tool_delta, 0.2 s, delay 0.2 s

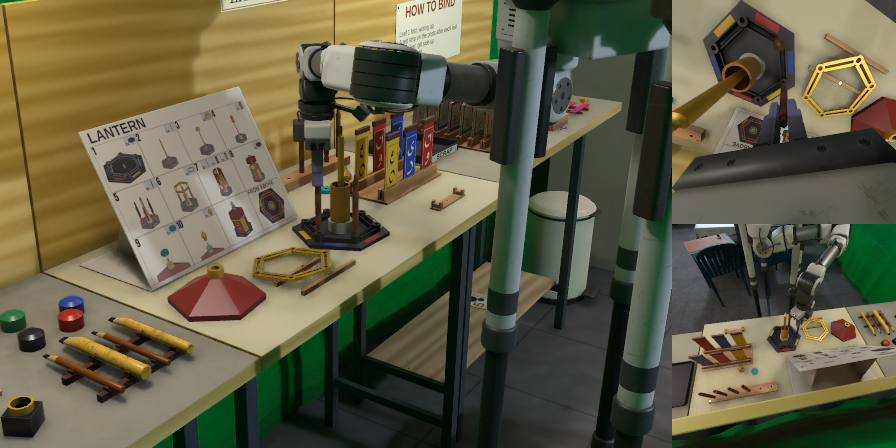R -35 540 1549, 0 100 0, 4 0 -100, 11. Base. Camera 677, 0 38 93, 100 0 0

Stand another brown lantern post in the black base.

R500500515500500500489
